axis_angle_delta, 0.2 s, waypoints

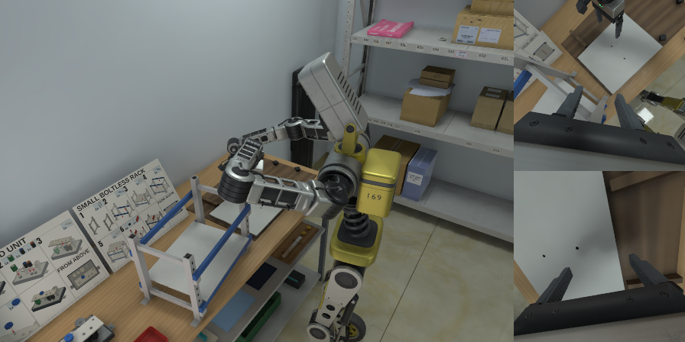R 566 -195 883, -8 3 -100, 97 -22 -9, 104. L 415 50 1108, 32 -30 -90, -90 -38 -20, 59. Base. Camera -121 1118 1943, 34 -76 -55, -92 -39 -3

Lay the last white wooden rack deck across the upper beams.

right position: -0.2 0.4 -0.9; rotation: -0.57 0.27 0.77 1.7
left position: -1.8 -5.8 -8.2; rotation: 0.34 0.02 -0.94 12.2
base: 0.0 0.0 0.0
